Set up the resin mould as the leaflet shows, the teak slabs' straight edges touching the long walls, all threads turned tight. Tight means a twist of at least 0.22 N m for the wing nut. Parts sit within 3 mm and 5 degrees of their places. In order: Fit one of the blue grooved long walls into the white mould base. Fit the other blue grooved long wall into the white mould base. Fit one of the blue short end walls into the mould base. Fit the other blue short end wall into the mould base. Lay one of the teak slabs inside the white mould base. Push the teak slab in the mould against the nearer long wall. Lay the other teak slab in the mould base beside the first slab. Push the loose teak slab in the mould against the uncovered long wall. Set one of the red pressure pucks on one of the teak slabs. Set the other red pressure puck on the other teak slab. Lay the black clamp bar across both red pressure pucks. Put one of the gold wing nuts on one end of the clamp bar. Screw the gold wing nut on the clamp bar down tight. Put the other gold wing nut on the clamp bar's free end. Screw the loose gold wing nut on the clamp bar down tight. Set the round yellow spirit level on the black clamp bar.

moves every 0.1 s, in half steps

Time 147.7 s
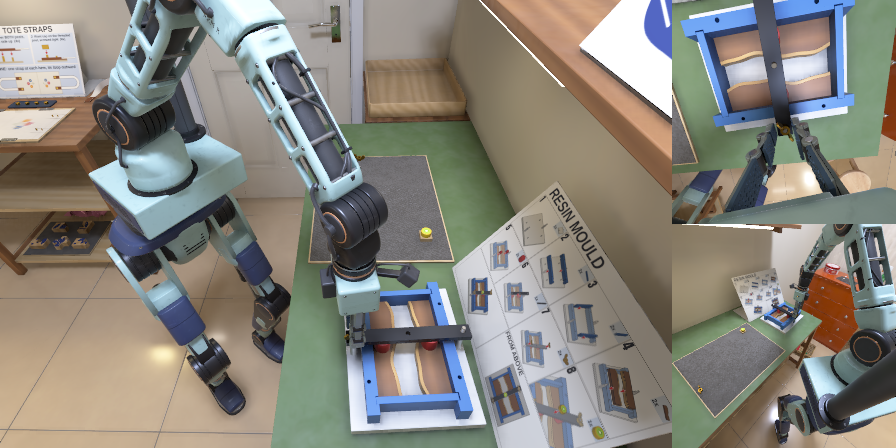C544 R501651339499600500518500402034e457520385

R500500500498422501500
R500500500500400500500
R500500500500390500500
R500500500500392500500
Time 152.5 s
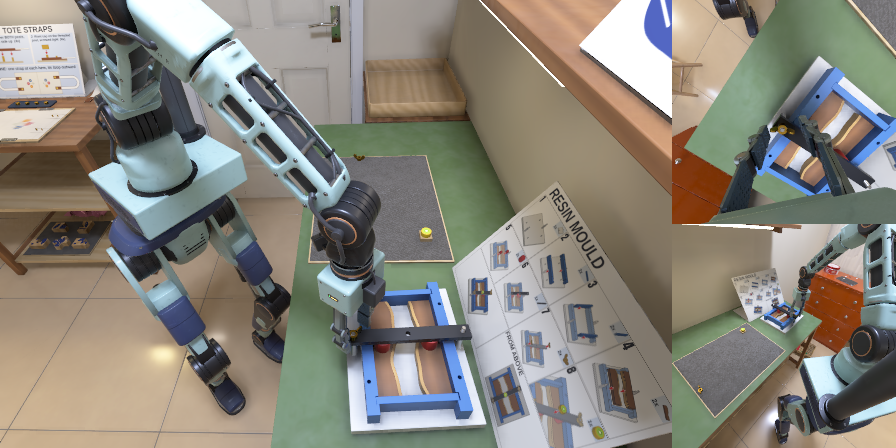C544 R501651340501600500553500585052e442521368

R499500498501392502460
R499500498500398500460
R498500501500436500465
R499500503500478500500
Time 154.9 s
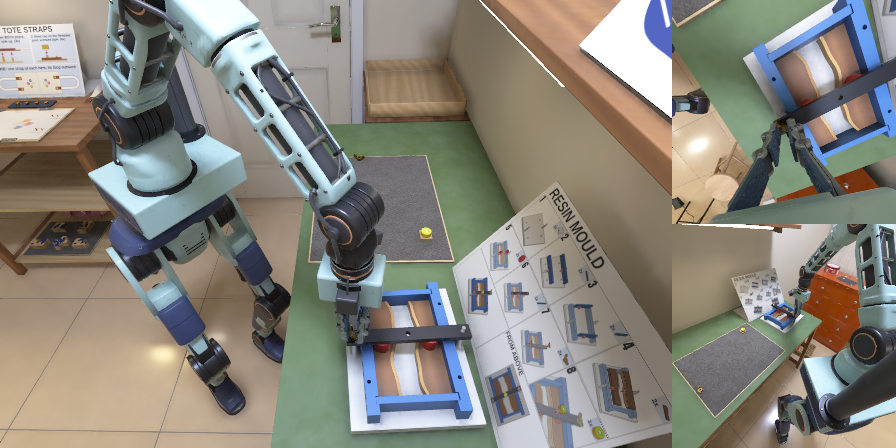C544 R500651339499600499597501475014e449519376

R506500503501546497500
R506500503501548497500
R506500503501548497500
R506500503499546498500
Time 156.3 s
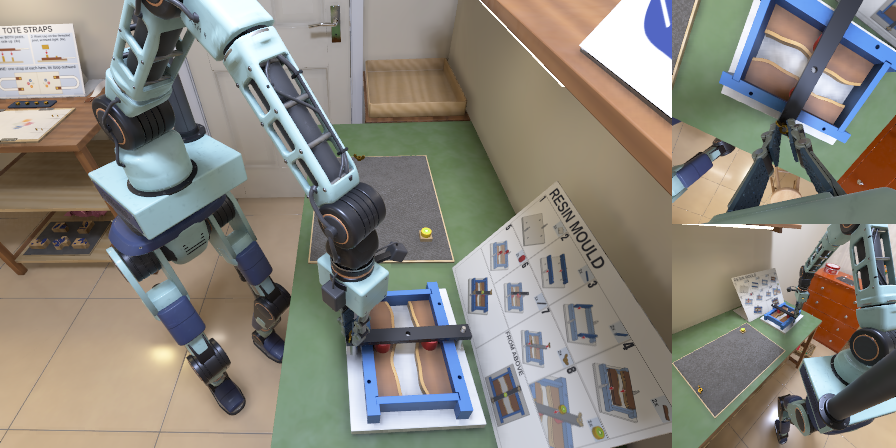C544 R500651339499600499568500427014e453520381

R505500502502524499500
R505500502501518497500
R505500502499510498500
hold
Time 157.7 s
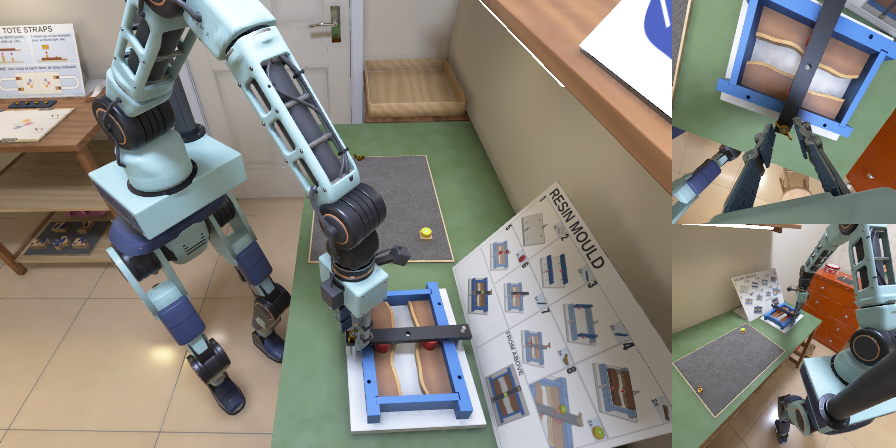C544 R500651339499600500561500421034e454520382

R503482505
R505462513
R505466543501488497500
R507486578502472499500
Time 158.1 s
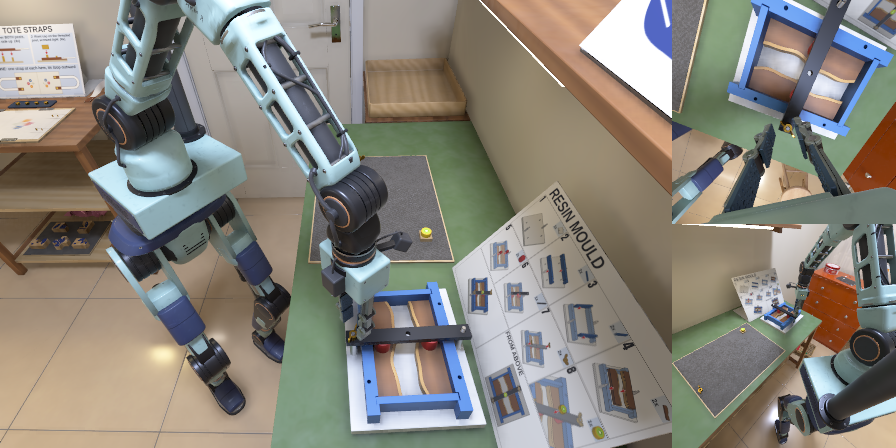C544 R501645343500600500564500423034e451516385

R506500602500464500500
R507500608498462501500
R507500608500462500500
R507500608501462502500
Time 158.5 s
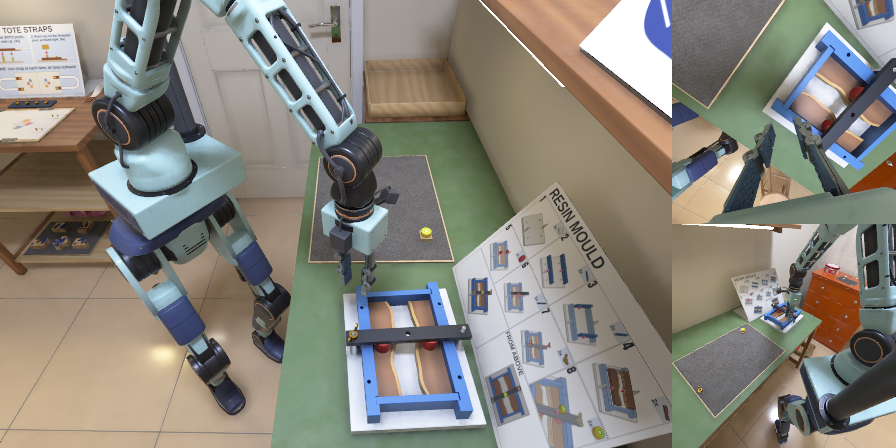C544 R503645366500600499583499444034e449511395

R506500605501462502500
R507500608503462501500
R507500608502462499500
R507500608500462500500
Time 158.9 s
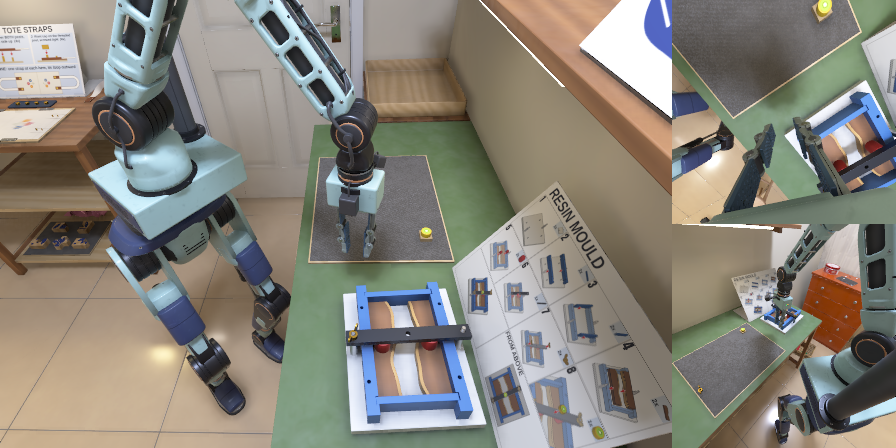C544 R504645389500600500595499469034e449508403

R506500609501462502500
R506500609501464502500
R506500606500464500500
R506500606502462499500
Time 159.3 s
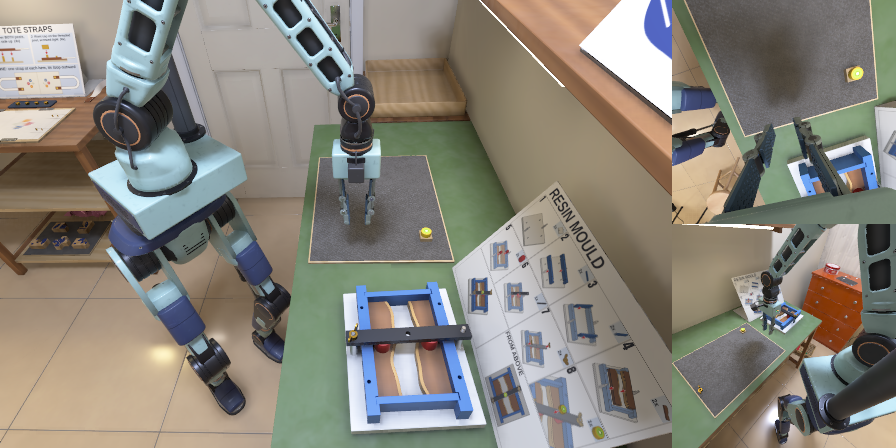C544 R505645412500600499600500497034e449507413

R507500608503462501500
R507502608501462502500
R506502609500462500500e512508530
R505500607502462499500
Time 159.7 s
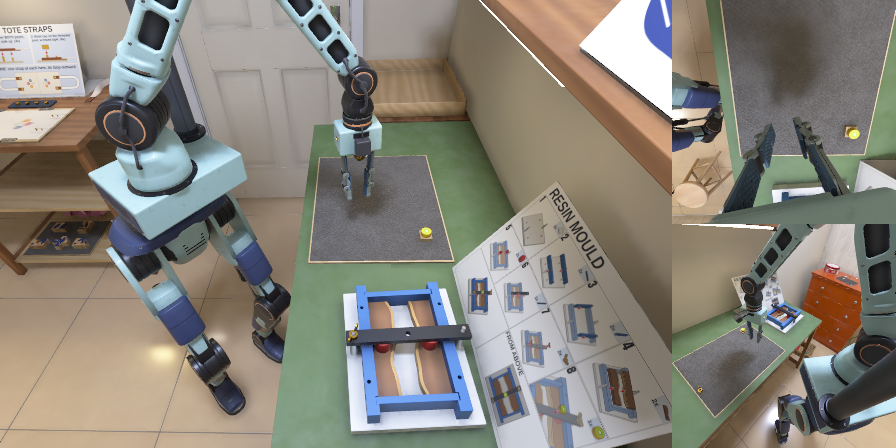C544 R506645432500600499597501522034e451508420

R506500606502462499500
R507500608500462500500
R506500609500462500500
R505500607502464499500
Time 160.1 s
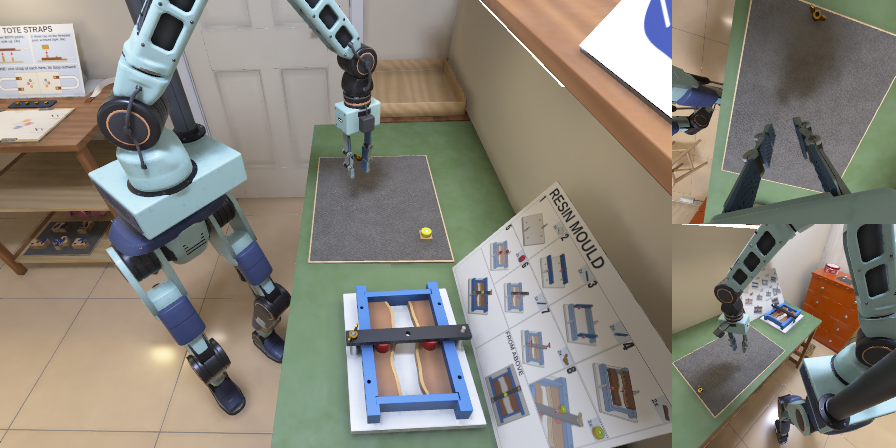C544 R507645459500600499585501552034e455512429

R506500605502464499500
R506500606500462500500
R507500608500462500500
R507500606502464499500
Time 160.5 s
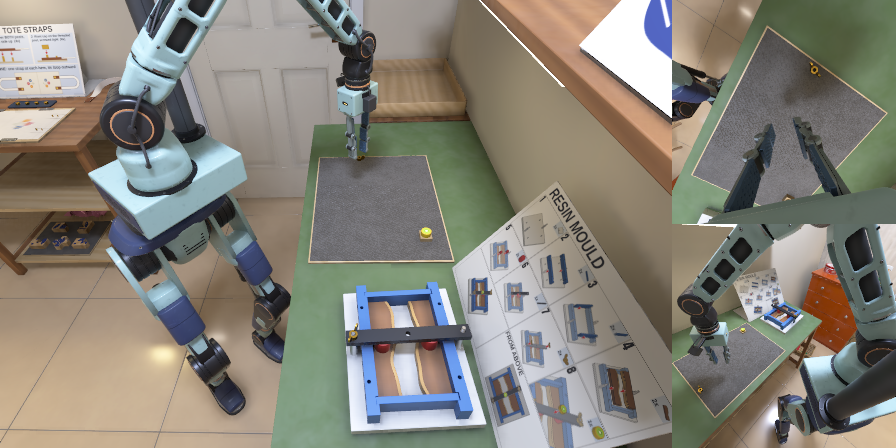C544 R509645482500600499567501574034e459518438

R506502606502462499500
R506506605500462500500
R505526591500468500500
R503550571502476499500
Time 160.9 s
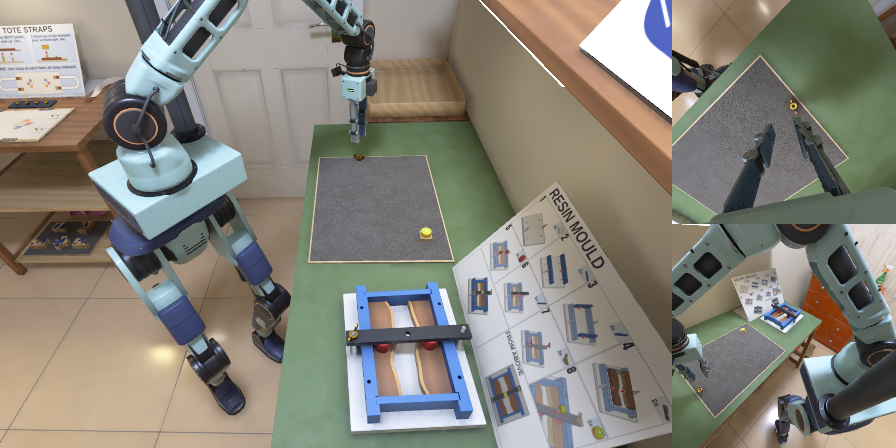C544 R510648504500600499545501589034e463527449

R502556540502486499500
R502548515502494499500
R501528502
R502510499
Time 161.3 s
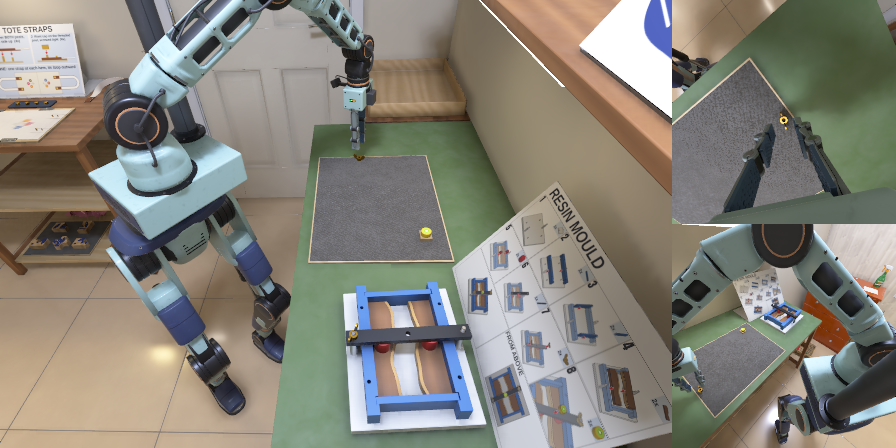C544 R510657509500600499539501592034e467535454

hold
hold
R500502500
R500502500
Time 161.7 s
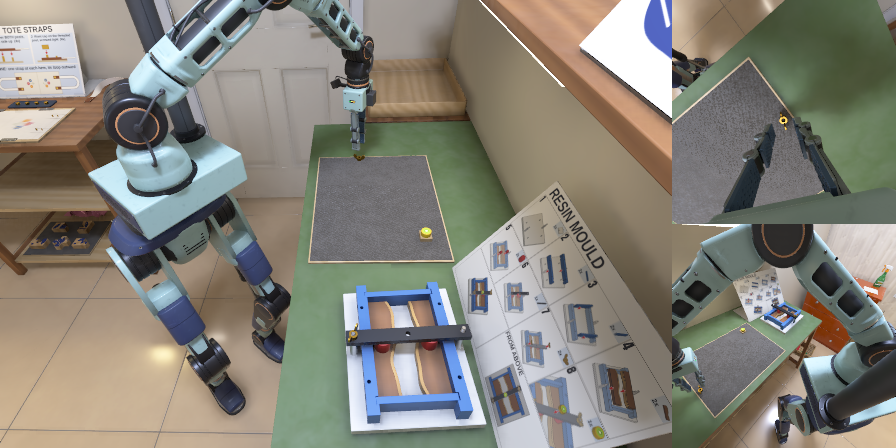C544 R510658509500600500539500592034e467534454

hold
hold
R501516497500494500500
R503536494500490500500
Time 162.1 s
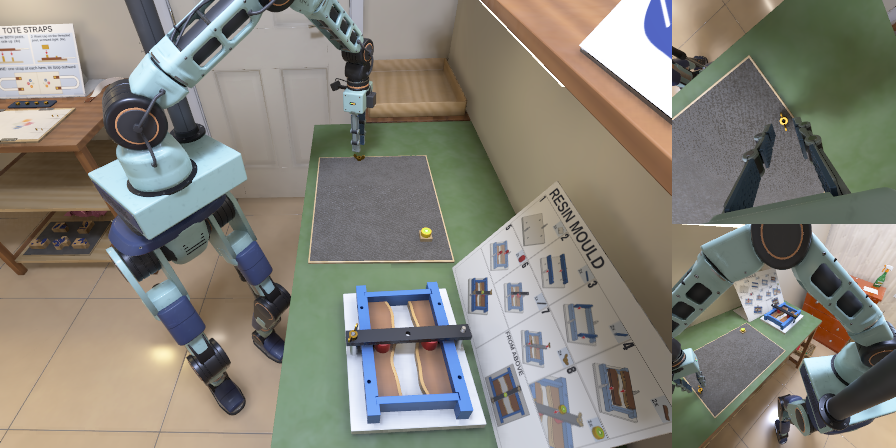C544 R510660509500600500536500593034e467535454

R502550495
R501550497500498500500
R500540500
R500526500
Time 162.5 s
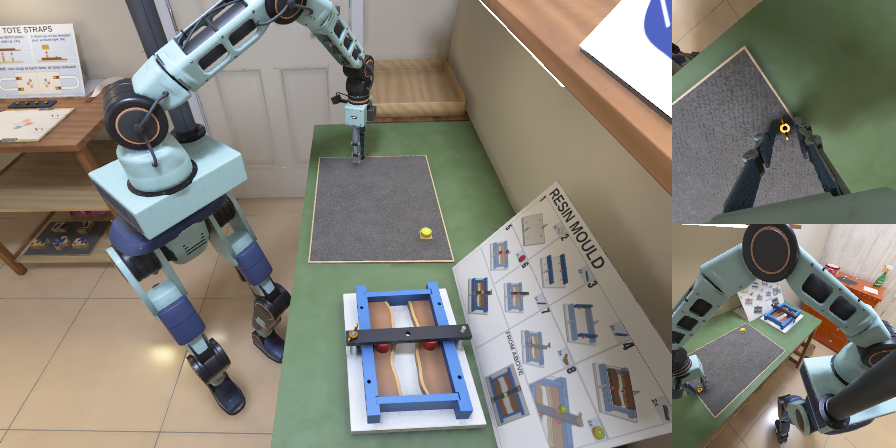C544 R511670508500600500535500594034e470541456

R501510502
R500504500
hold
R500502500500500500473
hold
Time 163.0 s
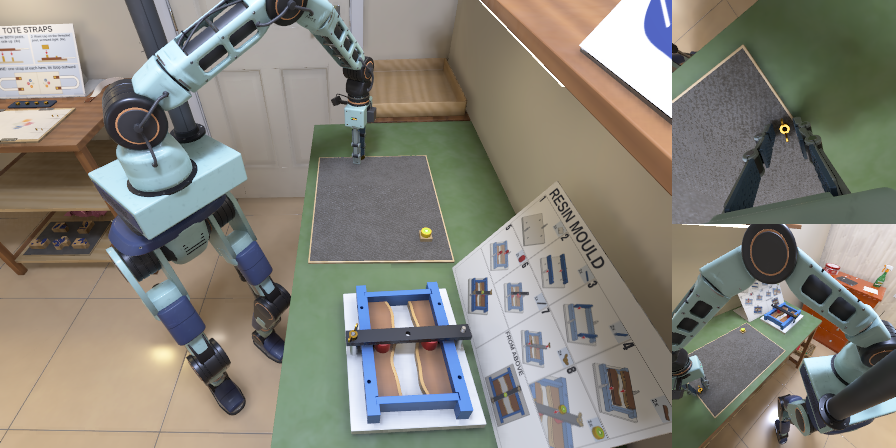C544 R510670508500600499535501594032e470542456

hold
hold
hold
hold
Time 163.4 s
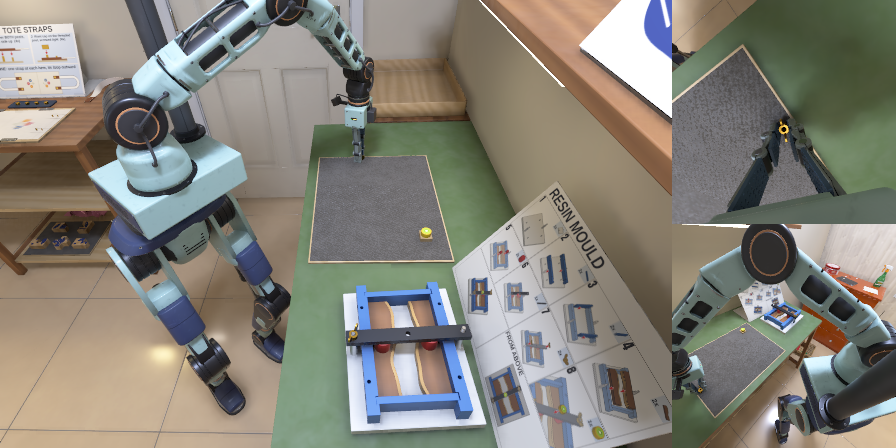C544 R511671508500600500535500594015e470542456

hold
hold
R500476500
R500448500e494472481
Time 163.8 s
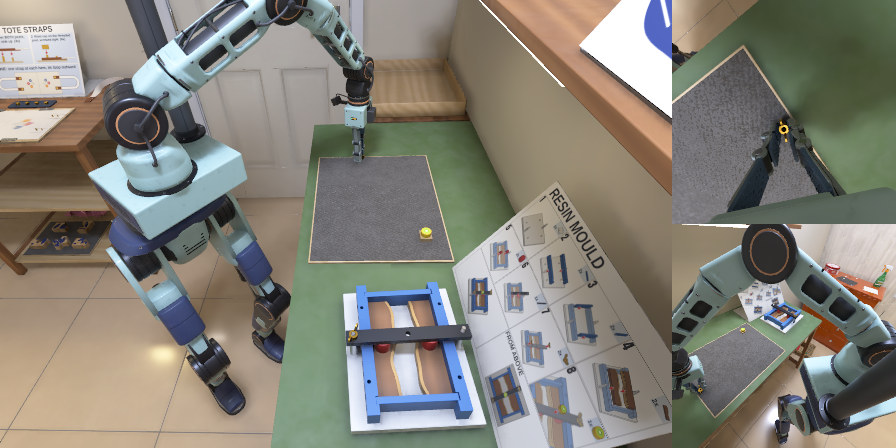C544 R511669508500600500535500594015e470541456

R501420497e487456473
R501408490500496500500
R506408469501488502500
R513422445499480503500
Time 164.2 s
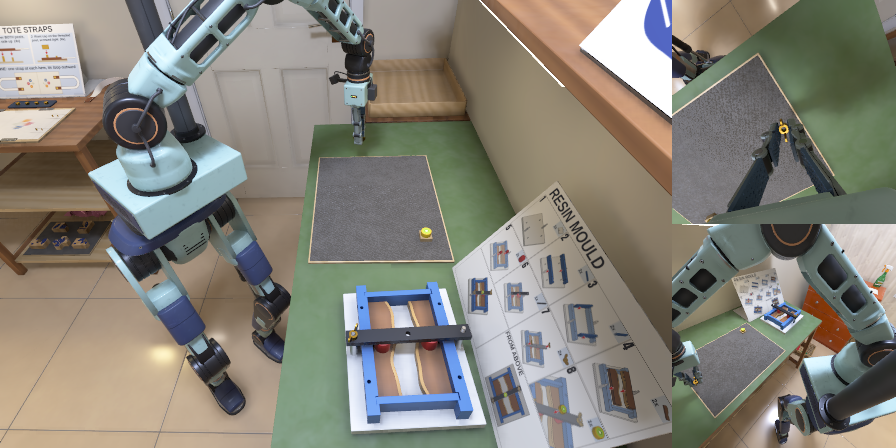C544 R511650505501600500531499595015e466529449

R520452420498470501500
R524478404498464501500
R524494395498462501500
R526498394498462501500
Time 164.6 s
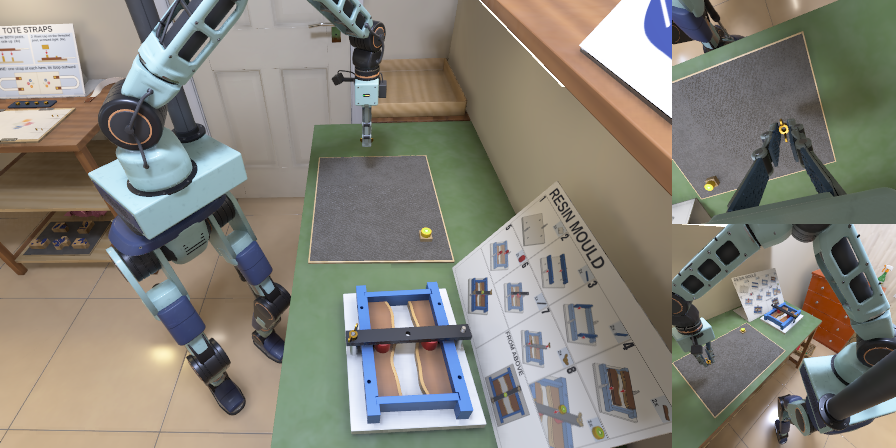C544 R516643486500600500506500600015e465523434

R525500397500460500500
R526502394498460501500
R525502392498460501500
R524500395498460501500
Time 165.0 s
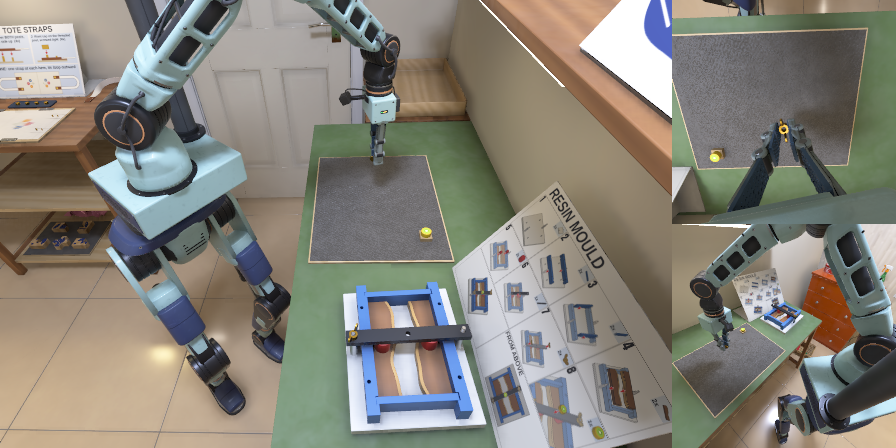C544 R521643463500600500476500597015e466521419

R524500395498460501500
R525500397498462501500
R526500394498462501500e496510427
R525500397500462500500
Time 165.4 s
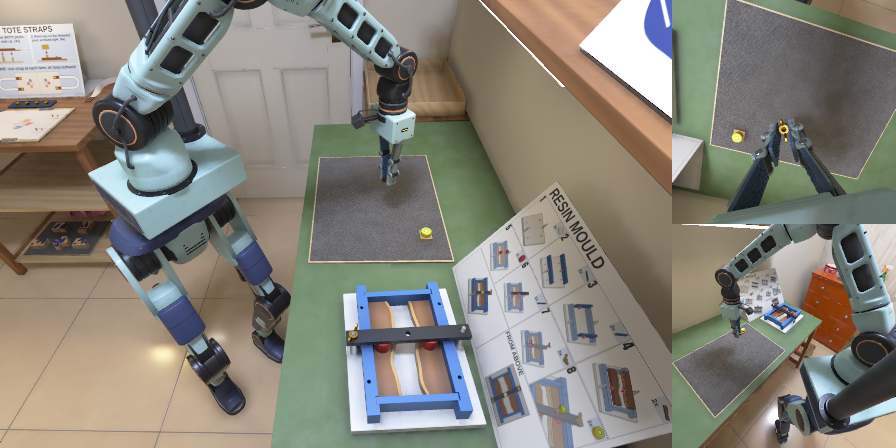C544 R527643441500600500449500586015e465522404

R524500395500460500500
R524500395497460499500
R524500395497462499500
R524502395500460500500
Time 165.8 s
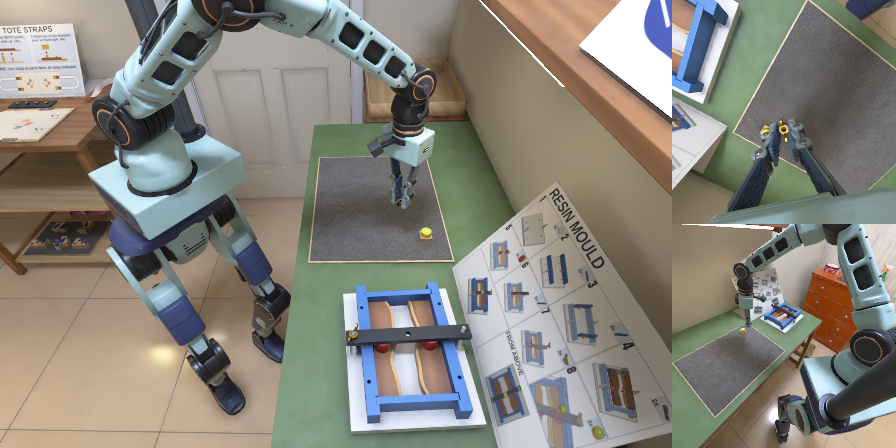C544 R532643418500600500426500567015e464525391

R524502395500460500500
R524500395498460501500
R525498397497462499500
R524500395497462499500
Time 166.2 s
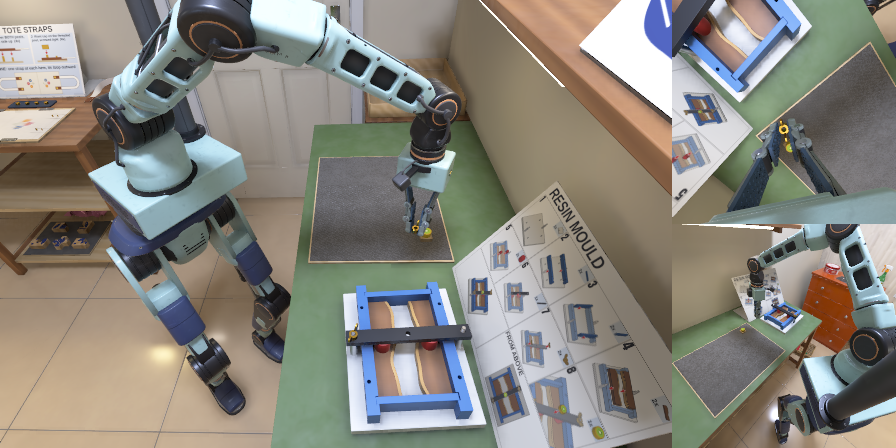C544 R538643395500600500409500542015e462531378

R524502395500460500500
R524500395500460500500
R524500395499460498500
R524500395497460499500
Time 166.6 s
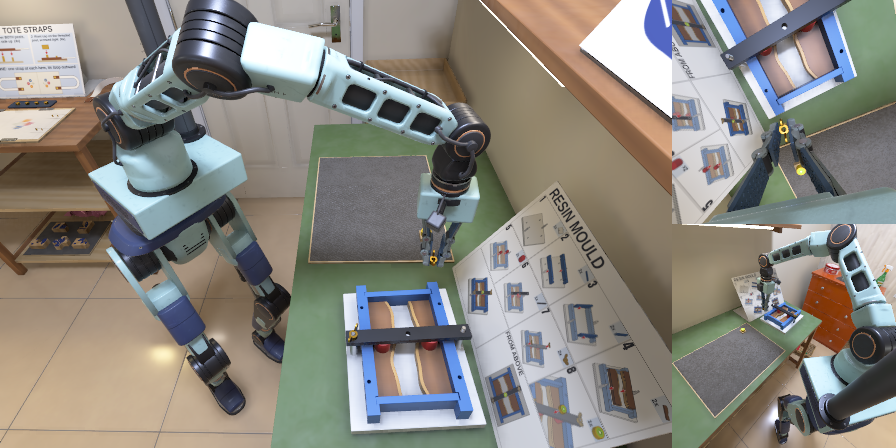C544 R543643373500600501401500514015e462540368

R525502397498460501500e506556465
R526502399498462501500
R522500401499462498500
R520500409499466498500
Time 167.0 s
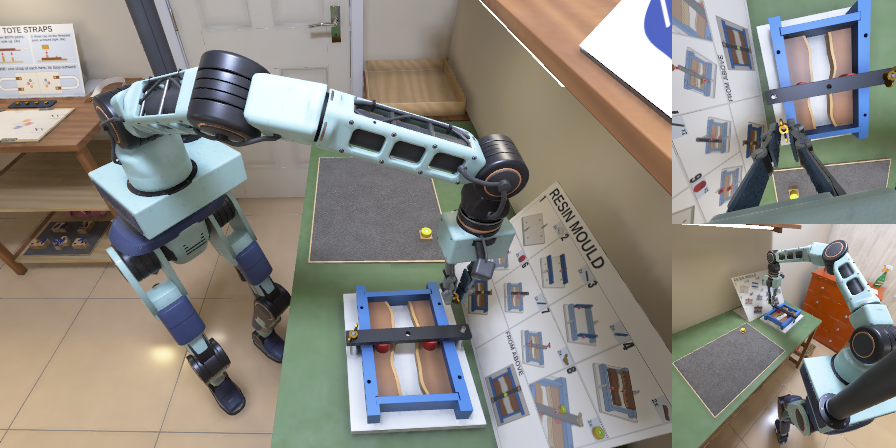C544 R549643351499600501401499485015e464553362

R516504434497474499500
R510512465497484499500
R506508485
R503504496
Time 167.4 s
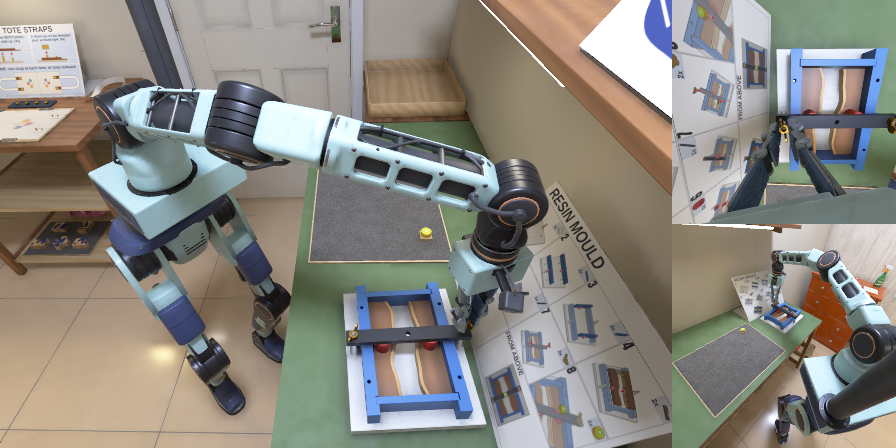C544 R551645340500600500404500471015e467560362

hold
hold
hold
hold
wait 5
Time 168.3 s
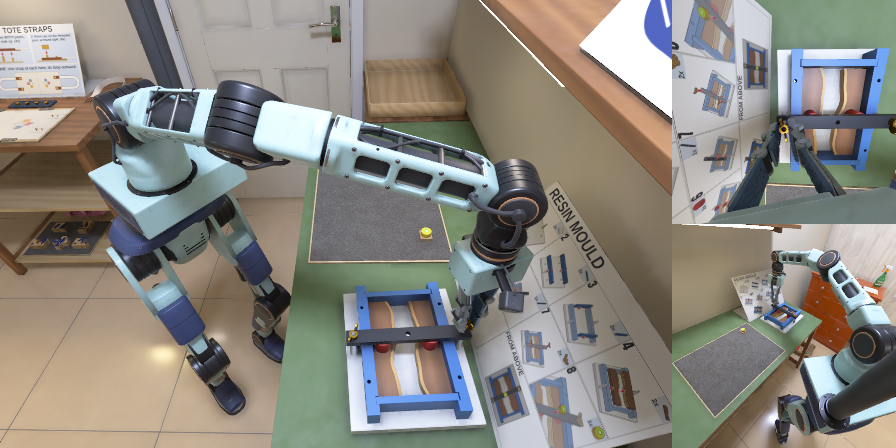C544 R551645341500600500404500472015e467560362

R500504500
R501508497
R501510497503498501500
R500510500
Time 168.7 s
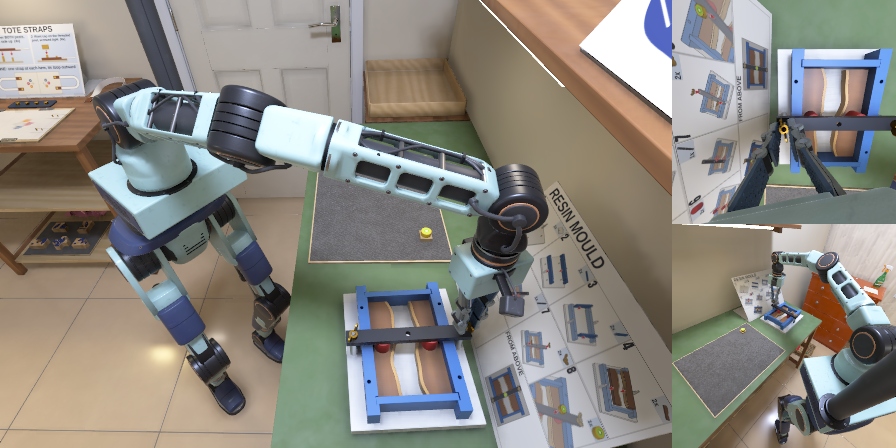C544 R551647340500600501404500471015e468561362

R500510500500500500500
R500510500
R500510500
R500500500
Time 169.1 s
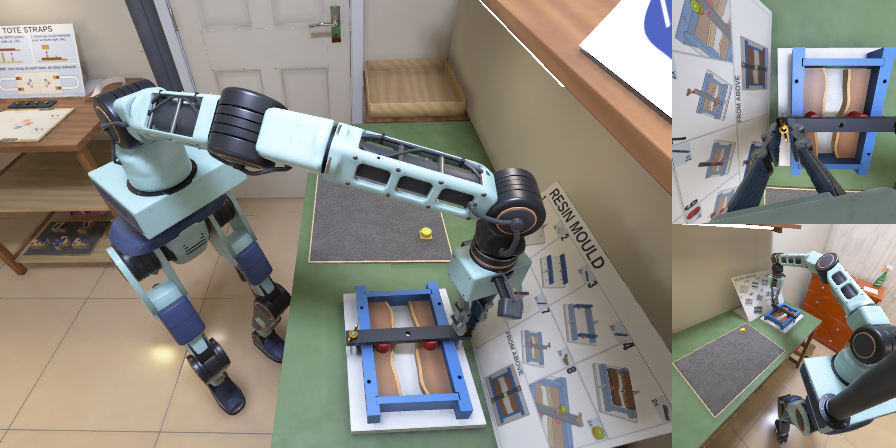C544 R551648340500600501404500471015e468562362

hold
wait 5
R499502498
R499506498
R500508500
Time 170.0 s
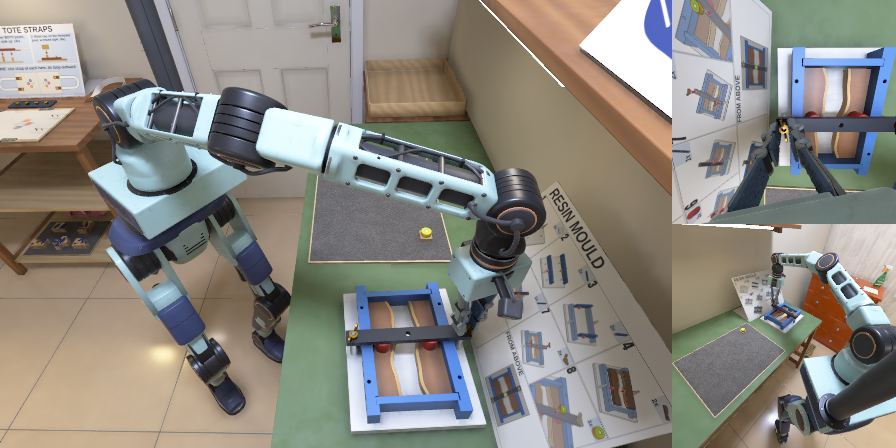C544 R551648340500600501404500471015e468562362

hold
R500510500
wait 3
R499508498
hold
R497508499
hold
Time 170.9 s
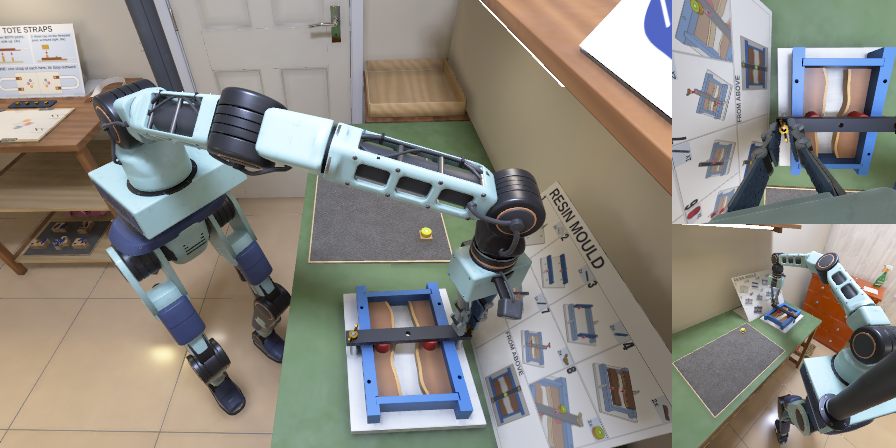C544 R551648340500600501404500471015e468562362

R498510501
R499510503
hold
R501508502
hold
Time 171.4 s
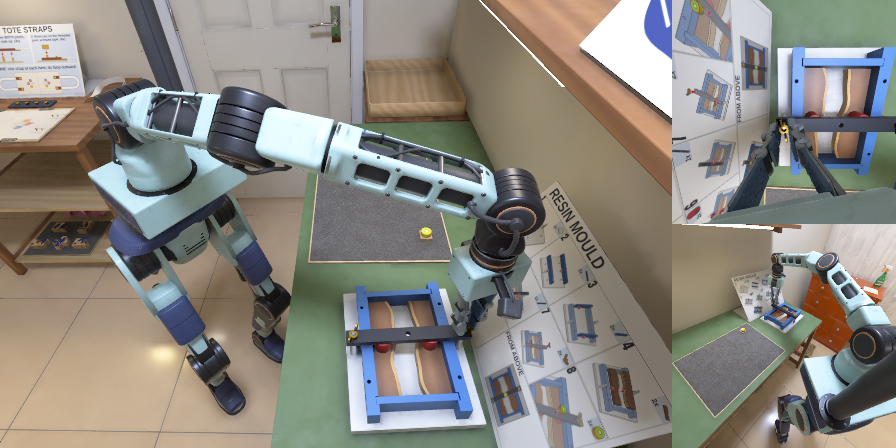C544 R551648340500600501404500471015e468562362

R503510501
R504510500
R503510498
hold
R501508497
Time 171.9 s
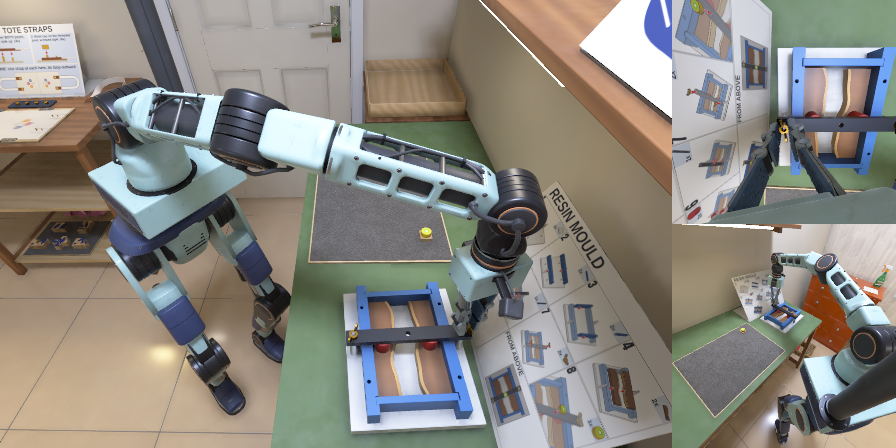C544 R551648340500600501404500471015e468563363

R500508496
R499510494
R497510495
R495508496
